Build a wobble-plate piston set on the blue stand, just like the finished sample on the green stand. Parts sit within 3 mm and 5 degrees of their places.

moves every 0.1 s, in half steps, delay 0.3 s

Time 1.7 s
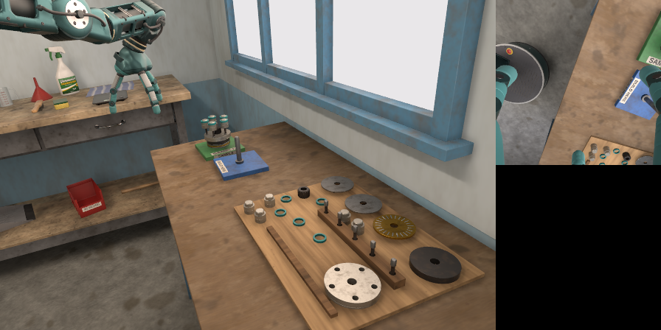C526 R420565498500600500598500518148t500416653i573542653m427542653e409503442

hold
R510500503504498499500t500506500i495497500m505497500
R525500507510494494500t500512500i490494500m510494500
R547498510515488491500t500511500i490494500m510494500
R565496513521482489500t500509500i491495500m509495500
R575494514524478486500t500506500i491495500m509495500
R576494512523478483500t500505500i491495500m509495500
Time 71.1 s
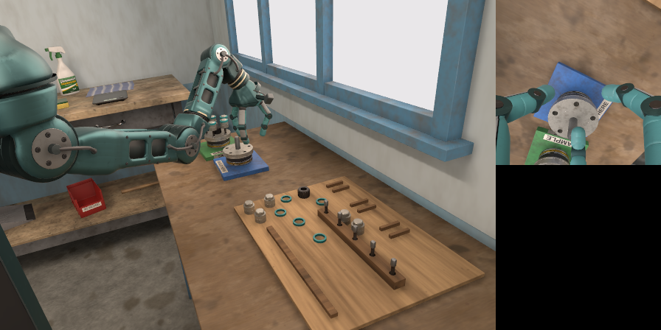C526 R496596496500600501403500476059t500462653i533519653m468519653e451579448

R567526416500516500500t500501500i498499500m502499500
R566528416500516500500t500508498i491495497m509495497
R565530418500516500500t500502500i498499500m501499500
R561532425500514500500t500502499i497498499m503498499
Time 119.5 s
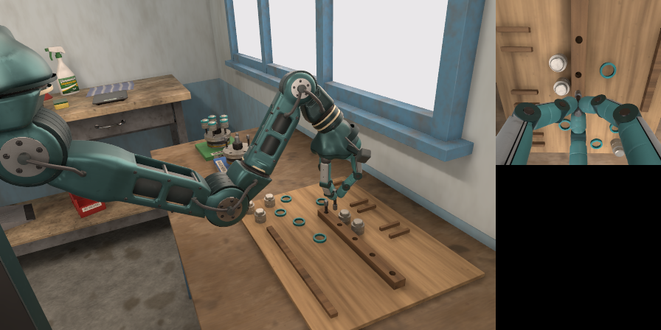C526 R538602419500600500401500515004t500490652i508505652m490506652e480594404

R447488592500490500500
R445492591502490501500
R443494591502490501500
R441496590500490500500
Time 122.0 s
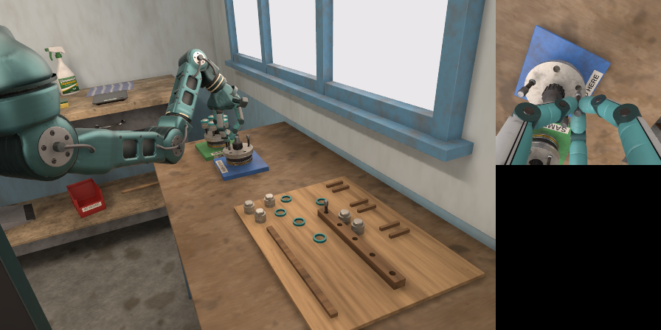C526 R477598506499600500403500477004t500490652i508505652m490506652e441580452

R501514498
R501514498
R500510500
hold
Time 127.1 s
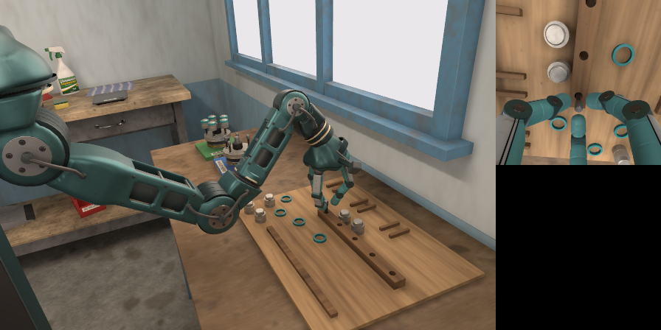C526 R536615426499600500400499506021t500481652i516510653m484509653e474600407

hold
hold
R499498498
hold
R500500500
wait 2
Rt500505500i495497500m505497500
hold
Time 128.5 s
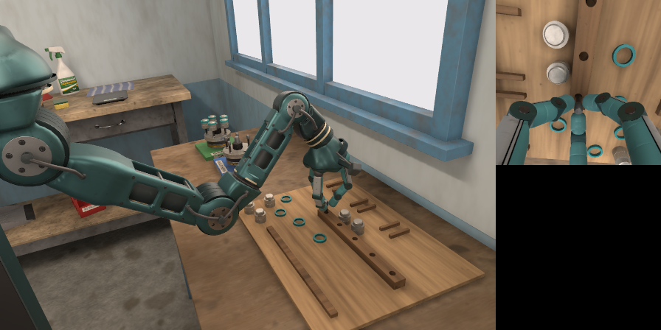C526 R536615426500600500400500506011t500486652i512507653m488507653e474600406

Rt500508495i489494492m512493492
Rt500513492i483490488m517490487
Rt500513492i483490488
R500494500i483490489
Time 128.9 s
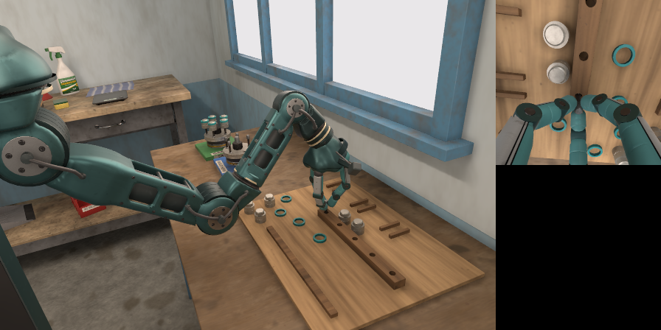C526 R536614426500600500400500506006t500489653i510506654m491505654e474600406

R500484500
R498472501
R496462507501498498500
R486460523500492500500
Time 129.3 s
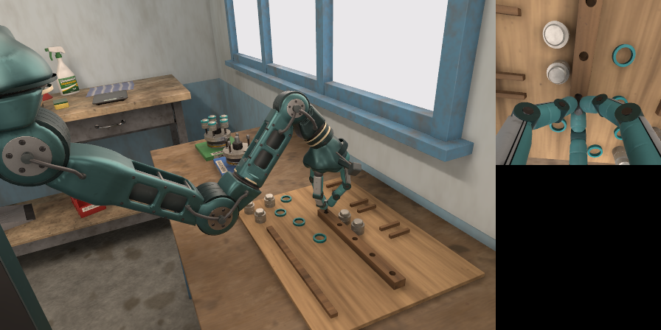C526 R536614426499600500400499506004t500490652i509505652m492505652e474600406

R469466546500486500500
R456476567500480500500
R450482582500474500500
R446484589500472500500
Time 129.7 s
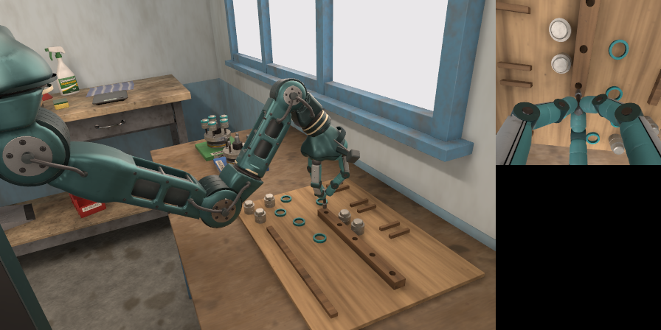C526 R535607428500600500400500504004t500490651i509505652m492505652e476596409

R444484589500472500500
R442486588500472500500
R442488588499472502500
R444490589499472502500
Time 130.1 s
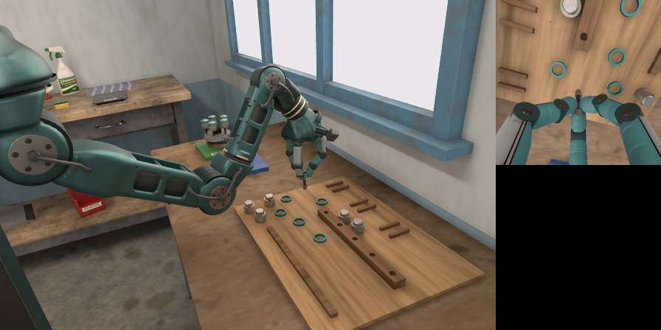C526 R525603445500600500401500486004t500490651i509505652m492505652e471595418

R444490589502472501500
R443492591502474501500
R443490591500474500500
R444492589500474500500
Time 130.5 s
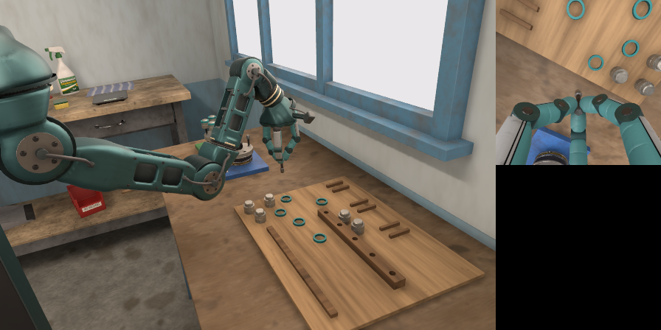C526 R512600465500600499406500465004t500490651i509505652m492505652e465592429

R444492589502476501500
R445494585502478501500
R450496580502480501500
R458500564502484501500
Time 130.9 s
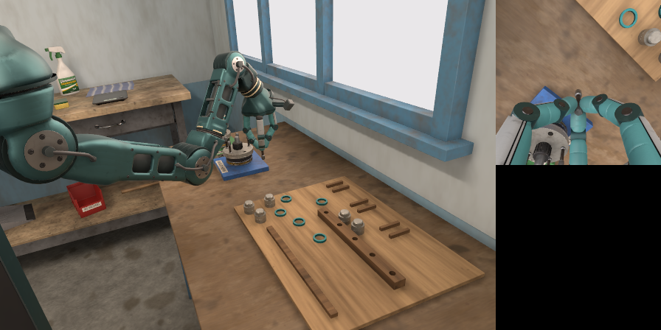C526 R500598485500600499415499447004t500490651i509505652m492505652e458587439

R472504544502490499500
R485504525502494499500
R494502509
hold
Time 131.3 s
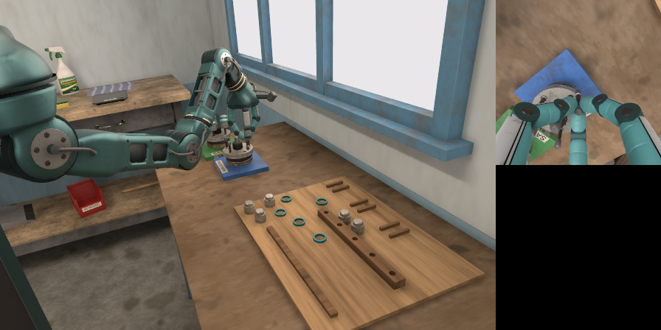C526 R490597502499600499424499435004t500490651i509505652m492505652e452581446

hold
hold
R500506500
R500514500
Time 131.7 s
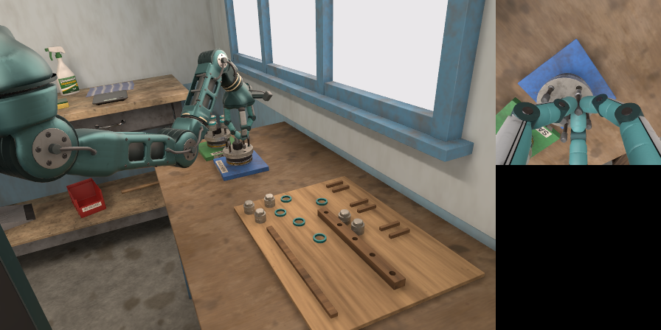C526 R488598505500600500426500433004t500490651i509505652m492505652e450581447

R501518498
R501516498
R500516500
R500514500
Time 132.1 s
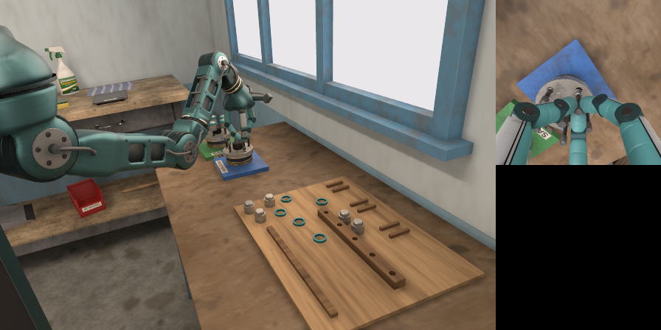C526 R488600505500600500426500433004t500490651i509505652m492505652e450582447

R500508500
R500502500
hold
hold
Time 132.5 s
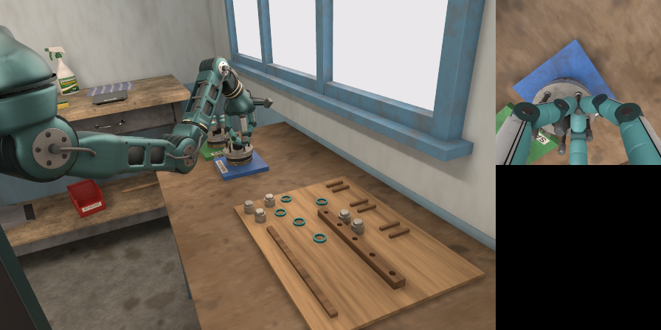C526 R488603505500600500426500433004t500490651i509505652m492505652e449584446

Rt500506497i492495495m509495495
R500500500498498499500t500499500i499500500m501500500
Ri501500500m499500500
R500498500500502500500t500499500i501501500m499501500
Rt500498499i502501499m498501499
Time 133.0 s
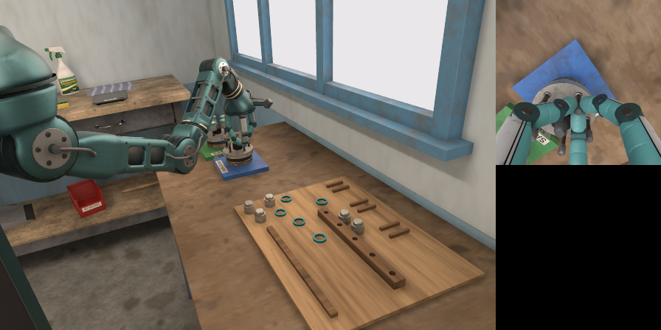C526 R488603505500600500426500433005t500489652i510506652m491505652e449584446

R500496500i502501499m498501499
R500486500t500491500i507504500m491505500
R503476497t500490501i508505501m490506501
R514470479500506500500i507504501
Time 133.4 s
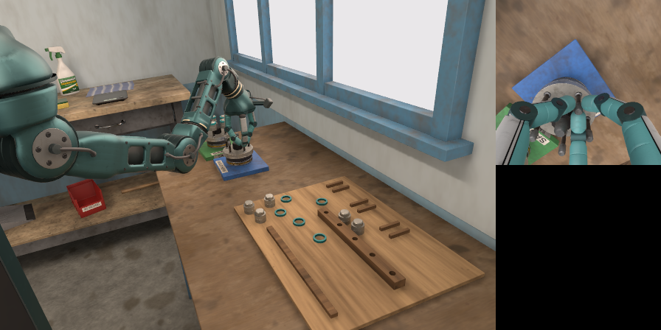C526 R488603505500600500425500433010t500487651i512507652m489506652e449584446

R530468456500514500500
R546478434500520500500
R556492420500526500500
R560504412499530502500
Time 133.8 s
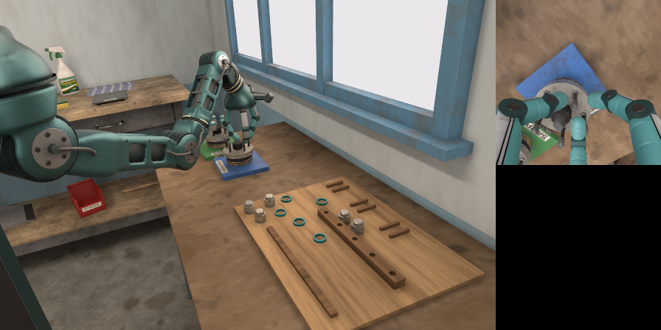C526 R490598502500600500423500436029t500477652i519511652m480511653e451582447

R562508413499530502500
R562512413498530499500
R561512411498530499500
R560514412498530499500
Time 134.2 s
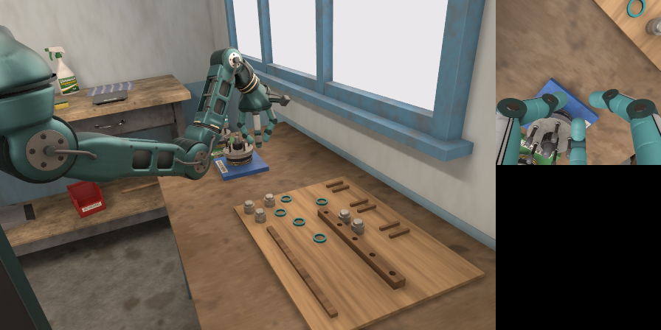C526 R502596484500600501412500452031t500476652i520512652m479512653e458585440

R562514413500530500500
R562516413500530500500
R560516412498530499500
R560518412498530499500
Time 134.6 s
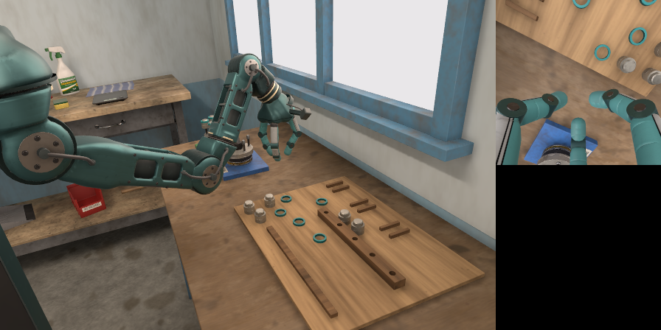C526 R515599465500600500404500473031t500476652i520512652m479512653e465590431

R560518412500530500500
R560516412500530500500
R562516413498530499500
R562516415498528499500
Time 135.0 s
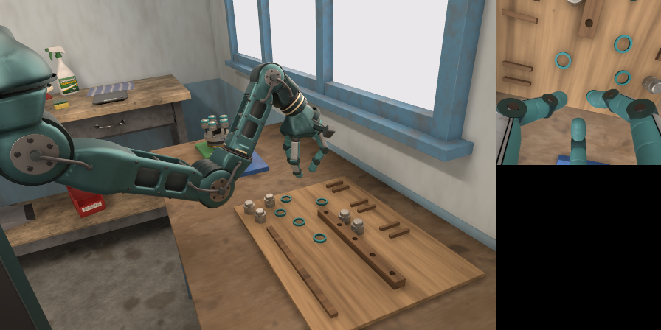C526 R528603446500600500400500496031t500476652i520512652m479512653e472593420

R560514414501528498500
R557512418501524498500
R550510426500520500500
R537510448498514499500
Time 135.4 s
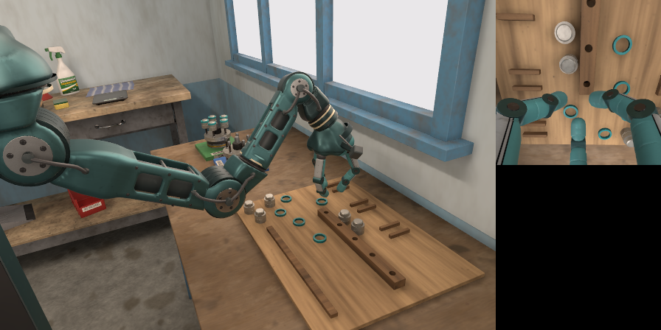C526 R540607426499600500402499518031t500476652i520512652m479512653e478593410

R523512469499510498500
R509508488
hold
R500500500
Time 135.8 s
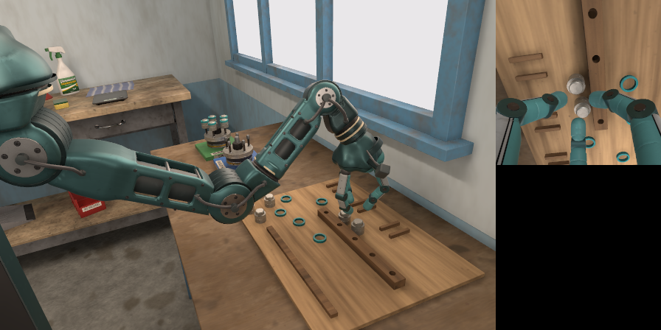C526 R550609412500600500405500531031t500476652i520512652m479512653e483591402

hold
R500504500
R498522499
R498540501
R499536502
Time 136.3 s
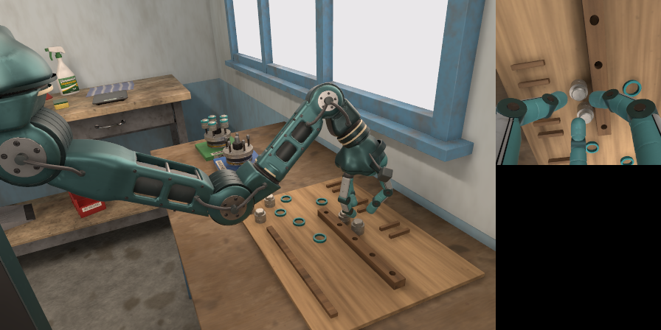C526 R551610411500600500405500533031t500476652i520512652m479512653e483591401

R500522500
R500514500
R500512500
R500508500
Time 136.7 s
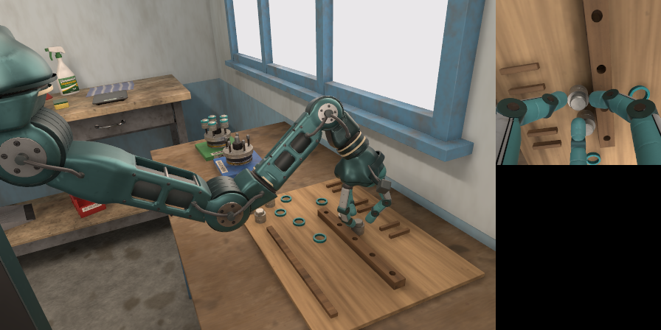C526 R550617411500600500405500532031t500476652i520512652m479512653e481594400

hold
hold
Rt500504500i496498500m505497499
hold
Rt500504500
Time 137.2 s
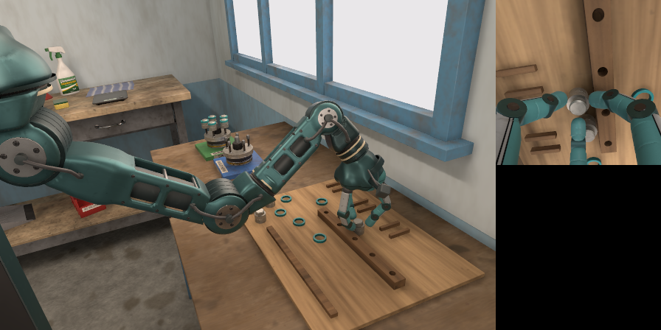C526 R550618411500600500405500532030t500476652i520511652m479512653e480595400

Rt500504500i496498500m504498500
Rt500499500i501500500
Rt500501499i498499499m502499499
Rt500505498i493496497m506497497
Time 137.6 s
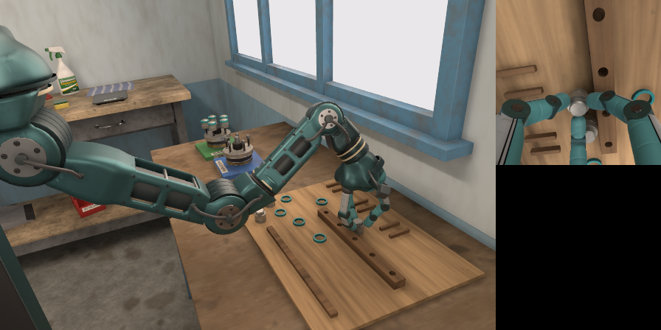C526 R550619411500600500405500532022t500481652i517510652m484509652e480595400

Rt500506498i493496497
R501500502
R507500506t500505498m505497498
R510500509t500506498i494496497m506496497
R512500511t500507497i494496497m507496496
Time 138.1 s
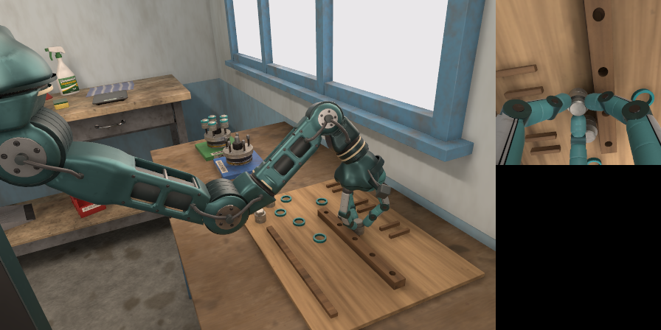C526 R550619411500600500405500532018t500482652i515509652m486508651e480595400

R512500511i493496497
R512500511
R510500509
R510502509
